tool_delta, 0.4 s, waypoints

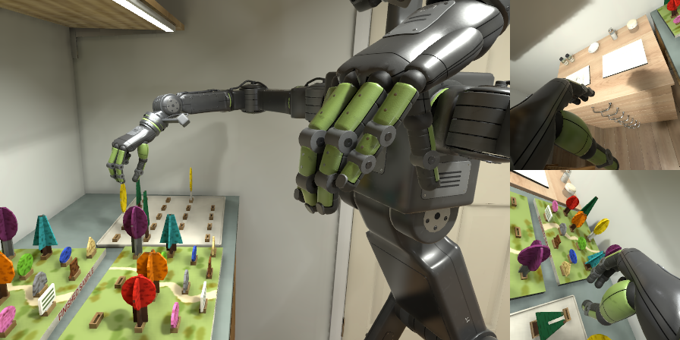R -323 254 924, -14 99 -9, -64 -16 -75, 26, tips 15 26 124, 24 68 126, 6 68 126, -10 40 66, -21 39 60. L 97 78 284, 0 100 0, 93 0 37, 96, tips 15 12 123, 21 -106 124, 4 -106 125, -13 -107 122, -28 -104 102. Base. Camera 1282, 1 24 97, 100 -2 0

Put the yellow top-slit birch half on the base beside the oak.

R436473500503495556501t500500500i500501500m500500500r500500499l499500500 L500500500 B500500500
